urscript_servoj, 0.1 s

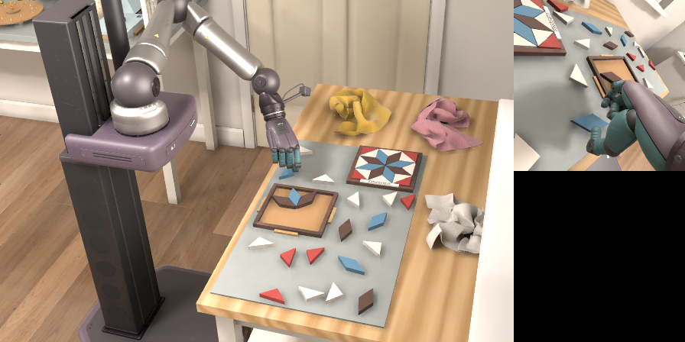R joints -96 78 -67 120 59 36 52, 399 150 32, 0 0 -100, 62 -78 0, 22, tips 16 21 107, 17 72 107, 6 43 74, -10 40 66, -21 39 59. Torso joints 685. Base. Camera 891 -1338 1123, -30 76 -57, 94 32 -7
servoj([-1.6823, 1.3700, -1.1709, 2.0862, 1.0357, 0.6241, 0.9052])
rq_move(197)
set_thumb([0.016, 0.021, 0.107])
set_index([0.017, 0.072, 0.107])
set_middle([0.006, 0.043, 0.074])
set_ring([-0.010, 0.040, 0.066])
set_little([-0.021, 0.039, 0.059])
set_torso([0.685])
set_base([0.000, 0.000, 0.0000])

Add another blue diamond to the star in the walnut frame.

servoj([-1.6907, 1.3749, -1.1646, 2.0814, 1.0354, 0.6323, 0.9215])
set_thumb([0.017, 0.021, 0.107])
set_index([0.016, 0.072, 0.107])
set_little([-0.022, 0.040, 0.059])
